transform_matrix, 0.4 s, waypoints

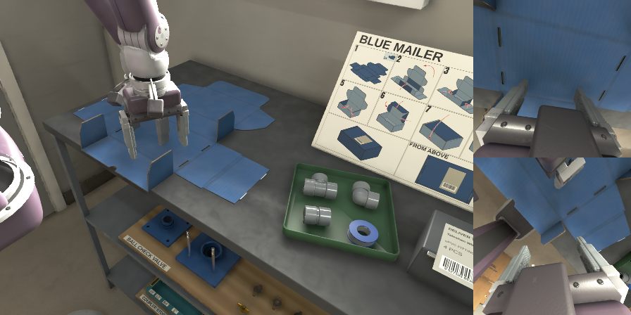R 377 -123 109, -1 0 -100, 89 -45 -1, 94. L 462 13 39, 0 0 -100, 2 -100 0, 94. Base. Camera 27 -558 505, 65 45 -62, 59 -80 4
right matrix: 0.446 0.895 -0.006 0.377 0.895 -0.446 0.001 -0.123 -0.002 -0.006 -1.000 0.109; gripper: 0.094
left matrix: 1.000 0.020 -0.003 0.462 0.020 -1.000 -0.001 0.013 -0.003 0.001 -1.000 0.039; gripper: 0.094
base: 0.000 0.000 0.000

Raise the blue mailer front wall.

right matrix: 0.200 0.980 -0.008 0.376 0.980 -0.200 0.000 -0.122 -0.002 -0.008 -1.000 0.102
left matrix: 1.000 0.021 -0.003 0.462 0.020 -1.000 -0.001 0.014 -0.003 0.001 -1.000 0.039
